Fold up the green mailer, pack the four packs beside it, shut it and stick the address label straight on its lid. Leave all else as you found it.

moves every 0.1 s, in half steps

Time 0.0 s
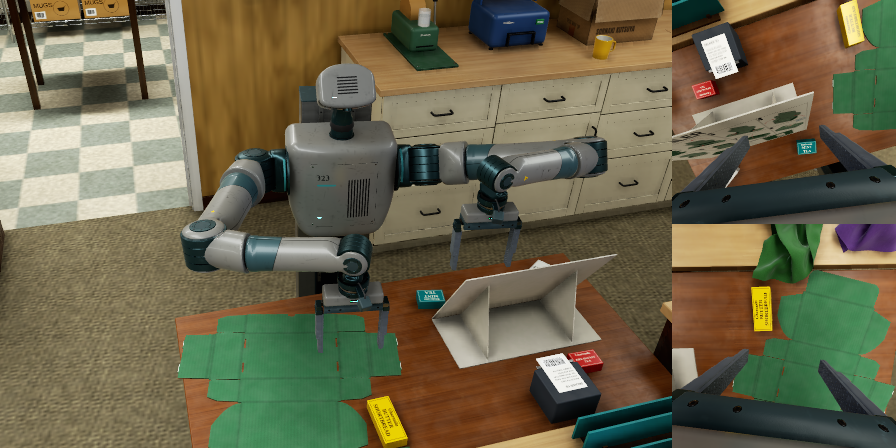C534 R512787541500600500401500488128e430729562 L594769597500600500401500488128e662715646

R498498502 L498498502
R498496502 L498494502
R498488502e502492498 L498488502e499490496
R498476502e502480498 L498476502e499478496
R498462502e502466498 L498462502e499464496
R497450504e502454500 L497450504e498452498
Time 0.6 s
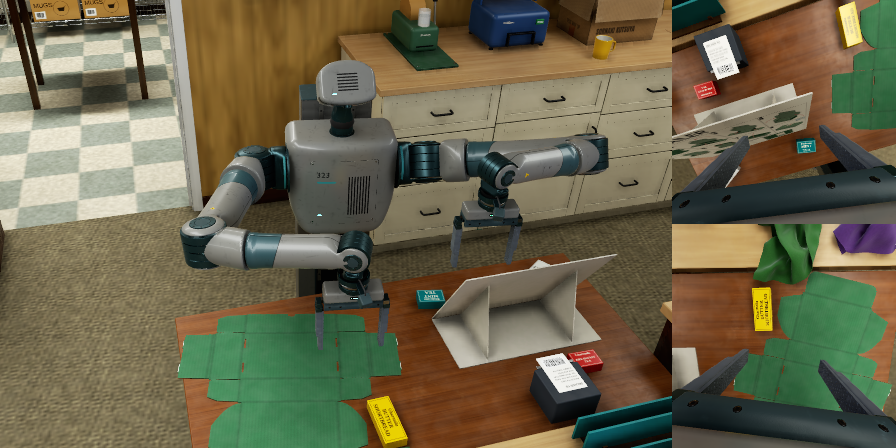C534 R512784541500600500401500488128e430726562 L594766597500600500401500488128e662712646

R497438504e502446500 L497438504e498446498
R498430502e504440501 L497430504e496440497
R498434502e504444501 L498434502e497444495
R498444502e504448499 L498442502e499448496
R498444502e502448498 L498444502e499448496
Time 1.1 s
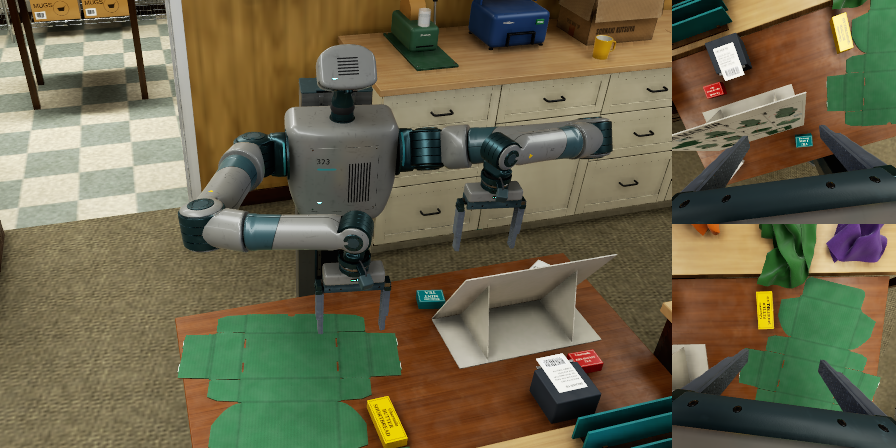C534 R512771541500600500401500488128e430715562 L594753597500600500401500488128e662700646

R500444502e502448498 L498442502e499446496
R498444502e502448498 L498444502e499444496
R497440504e502444498 L498440502e499442496
R497440504e502444500 L498440502e499442496
R498442502e502444500 L498442502e499444496
